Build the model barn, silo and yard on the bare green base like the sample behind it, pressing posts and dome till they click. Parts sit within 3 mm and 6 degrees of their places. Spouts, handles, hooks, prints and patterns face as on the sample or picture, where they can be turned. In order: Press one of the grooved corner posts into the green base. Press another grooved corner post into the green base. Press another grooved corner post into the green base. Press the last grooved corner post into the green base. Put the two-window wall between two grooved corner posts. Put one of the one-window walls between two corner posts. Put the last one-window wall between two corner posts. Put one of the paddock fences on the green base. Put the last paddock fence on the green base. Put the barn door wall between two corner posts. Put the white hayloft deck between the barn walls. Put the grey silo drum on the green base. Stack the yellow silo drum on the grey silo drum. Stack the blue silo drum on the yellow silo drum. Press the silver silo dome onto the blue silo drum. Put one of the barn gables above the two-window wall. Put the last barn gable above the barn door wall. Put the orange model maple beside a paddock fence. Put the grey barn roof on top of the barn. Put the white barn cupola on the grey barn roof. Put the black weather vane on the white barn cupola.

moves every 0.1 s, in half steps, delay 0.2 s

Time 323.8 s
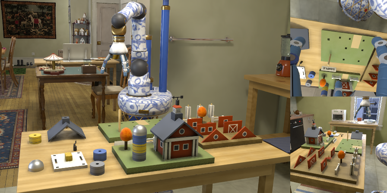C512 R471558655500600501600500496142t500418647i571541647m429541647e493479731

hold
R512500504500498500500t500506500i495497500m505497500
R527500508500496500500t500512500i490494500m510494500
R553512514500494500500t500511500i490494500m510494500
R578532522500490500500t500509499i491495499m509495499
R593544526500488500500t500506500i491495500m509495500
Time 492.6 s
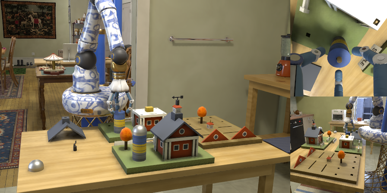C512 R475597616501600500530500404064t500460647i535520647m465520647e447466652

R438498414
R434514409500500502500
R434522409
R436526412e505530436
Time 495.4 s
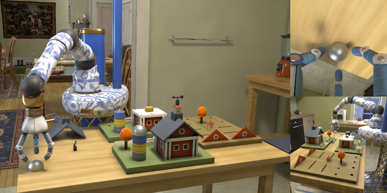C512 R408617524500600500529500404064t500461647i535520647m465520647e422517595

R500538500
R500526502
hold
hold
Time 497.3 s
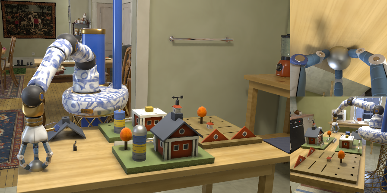C512 R407625524500600500529500404045t500471646i527516646m473516646e421522593

Rm539477473
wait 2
R500498500
R500494500
R500490500
R501486504
R515476522
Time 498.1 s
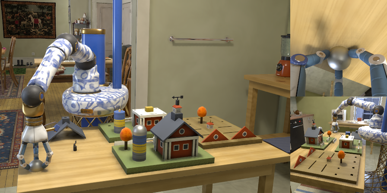C512 R407625524500600500529500404045t500471646i526516646m473516646e421522593

R532464545
R549456568
R559458581e544410545
R564460588
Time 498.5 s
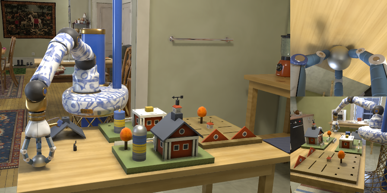C512 R410620528500600500530500404045t500471646i526516646m473516646e423514596

R564462588
R564462588
R564460588
R566460591
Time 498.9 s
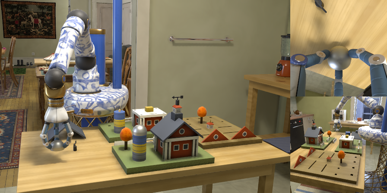C512 R423612546500600499530499404045t500471646i526516646m473516646e432495606

R564462590
R564462588
R564460588
R566460589
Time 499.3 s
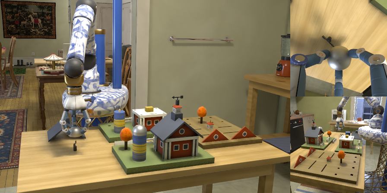C512 R437604564500600499529499404045t500471646i526516646m473516646e438482620

R566462589
R566462589
R566462589
R566462591
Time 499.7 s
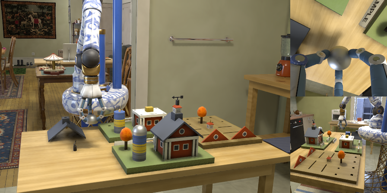C512 R450596583500600499530500404045t500471646i526516646m473516646e442472635

R566464591
R566472591
R564482586
R551498568i460477471m540478473
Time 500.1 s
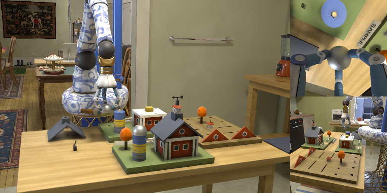C512 R463589601500600500529500404045t500471646i526516646m473516646e442466651

R535510548
R519512523
R507504507
hold
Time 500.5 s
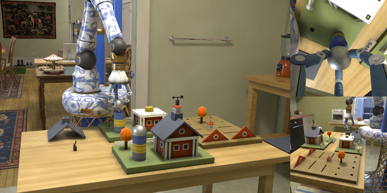C512 R473587615499600500530500404045t500472646i526516646m473516646e442464658

hold
R500510500
R500518500
R500522502
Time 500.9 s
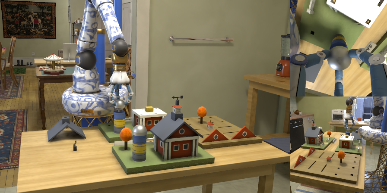C512 R475588617500600500530500404045t500472646i526516646m473516646e442464658

R498520500
R498518500
R500514500
hold
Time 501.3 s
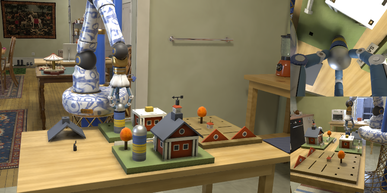C512 R475592617500600500530500404045t500472646i526516646m473516646e445465655

R500502500
hold
hold
R500510500
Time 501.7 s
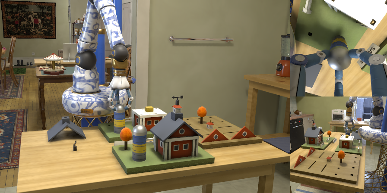C512 R475594617500600500530500404045t500472645i526516646m473516646e446466654

R500516500
R500522500
R498528500i461476473m539477474
hold
R500528500
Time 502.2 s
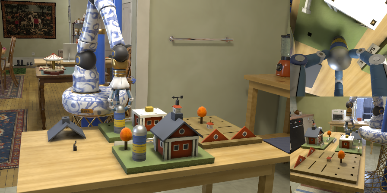C512 R475595617500600500530500404045t500472645i526516645m473516645e446466654

hold
hold
R500518500
R500510500
R500500500
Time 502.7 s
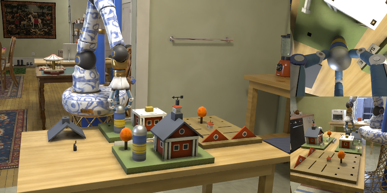C512 R475595617500600500530500404045t500471645i527516645m473516645e446466654

R500494500
R500494500
hold
hold
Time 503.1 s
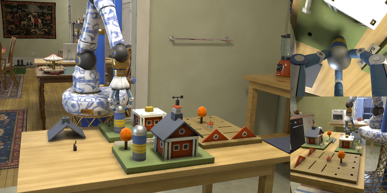C512 R475594617500600500530500404044t500471645i526516645m473516645e446466654

Rt500492500i495497497m504498498
Rt500486500i513508499m487508499
Rt500483499
Rt500492500i514509499m486509499
Rt500502501i504502501m497501501
Ri497498502m503498502
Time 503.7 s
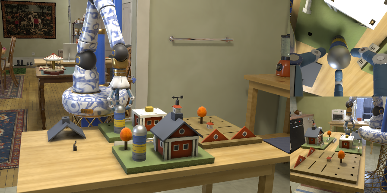C512 R475594617500600500530500404065t500459645i534520645m465521645e445466654

Ri495496502m506496502
Rt500501501i496497501
hold
hold
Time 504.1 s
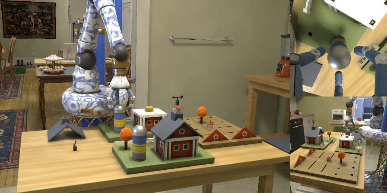C512 R475594617500600500530500404069t500460646i538522646m462522646e445466654

Ri499499500
hold
R498496500
R498486500
R500472500
R500456500
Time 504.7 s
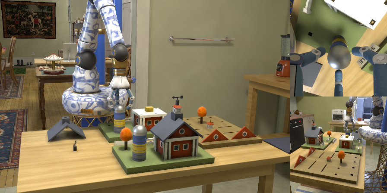C512 R475593617500600500530500404063t500461647i534520646m466520647e445466655

R500444500
R500448500
R500462500
R500480500
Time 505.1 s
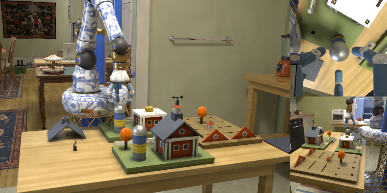C512 R475585617500600500530500404063t500461647i534520646m466520647e440463660

hold
hold
hold
B499501500
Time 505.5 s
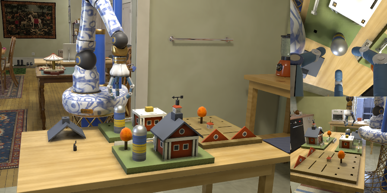C512 R475580617500600500530500404063t500461647i534520646m466520647e437462663

B498504500
B495508500
B493513500
B490517500
B487521500
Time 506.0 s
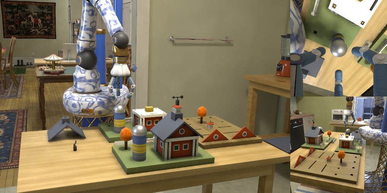C512 R476580617500600500530500404063t500461647i534520646m466520647e438462664

B485524500
B483527500
B482530500
B480533500
